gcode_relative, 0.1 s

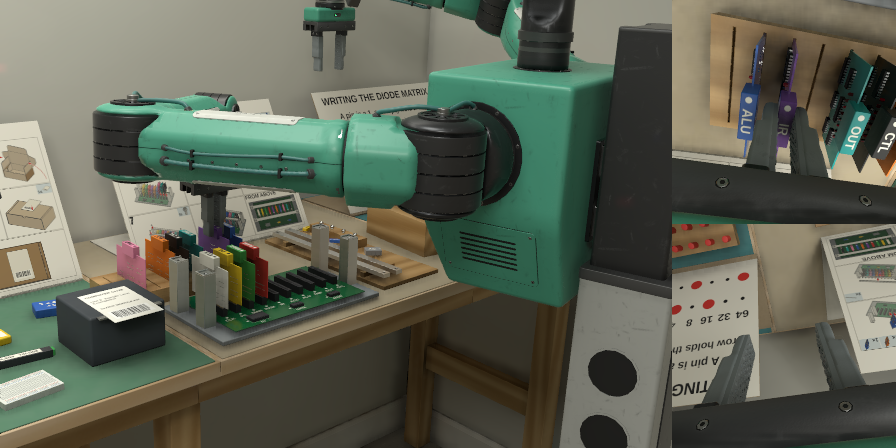R 684 -363 347, 0 -1 -100, 21 98 -1, 50. L 612 78 92, 0 0 -100, 23 97 1, 11. Base. Camera -395 1143 549, 55 -79 -29, -82 -58 3

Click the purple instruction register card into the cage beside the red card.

T2 G91 G1 X-0.3 Y0.1 Z15.4 A0.0 B0.0 C0.0 S0.0
